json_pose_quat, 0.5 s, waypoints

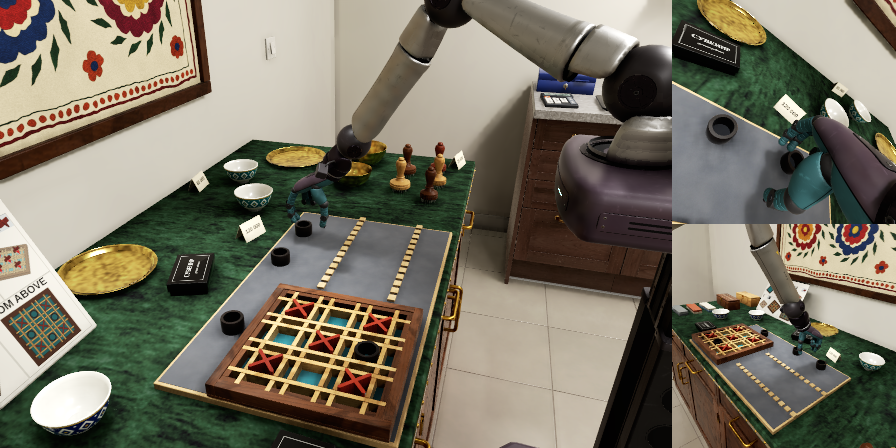R 672 -167 89, -1 0 -100, 99 -14 -1, 60, tips 15 9 124, 24 84 125, 6 85 126, -10 40 66, -21 39 60. Base. Camera 256 861 643, 28 -84 -46, -95 -32 -1
{"arm": {"position": [0.672, -0.167, 0.089], "rotation": [0.004, -0.755, -0.656, 0.001], "gripper": 0.060, "thumb": [0.015, 0.009, 0.124], "index": [0.024, 0.084, 0.125], "middle": [0.006, 0.085, 0.126], "ring": [-0.010, 0.040, 0.066], "little": [-0.021, 0.039, 0.060]}, "base": [0.000, 0.000, 0.000]}

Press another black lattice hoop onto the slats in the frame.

{"arm": {"position": [0.711, -0.229, 0.076], "rotation": [-0.001, -0.759, -0.651, -0.002], "middle": [0.006, 0.085, 0.125]}}
